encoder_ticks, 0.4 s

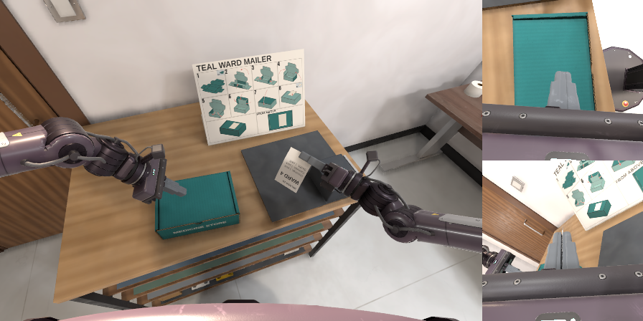R joints 60 68 -114 99 42 22 -63, 526 -180 185, 66 75 -1, 51 -45 -73, 0. L joints 101 66 -123 115 -39 16 -127, 432 162 152, 6 -57 -82, -100 -8 -2, 0. Torso joints 847. Base. Head 0 53. Camera 130 0 690, 60 0 -80, 0 -100 0
2734,2817,748,3180,2530,2296,1332,0,3194,2804,651,3354,1604,2225,600,0,847,0,0,2048,2048,2647

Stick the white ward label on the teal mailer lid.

2773,2671,757,3129,2409,2406,1320,0,3181,2859,650,3395,1604,2189,599,0,847,0,0,2048,2046,2646
